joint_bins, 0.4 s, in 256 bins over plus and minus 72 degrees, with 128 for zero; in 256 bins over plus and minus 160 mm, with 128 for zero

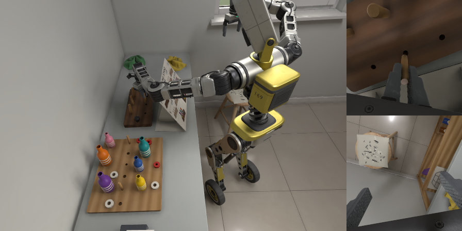R joints 118 41 -104 81 -70 97 -141, 499 -239 362, 0 0 -100, 0 100 0, 110. L joints 67 54 -70 63 -102 85 30, 511 438 115, -1 -1 -100, 40 -92 0, 11. Torso joints 417. Base. Camera -506 743 1003, 62 -31 -73, -49 -87 -5

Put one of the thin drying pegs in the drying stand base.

128 128 128 128 128 128 128 255 127 126 127 125 127 126 127 0 128 128 128 128
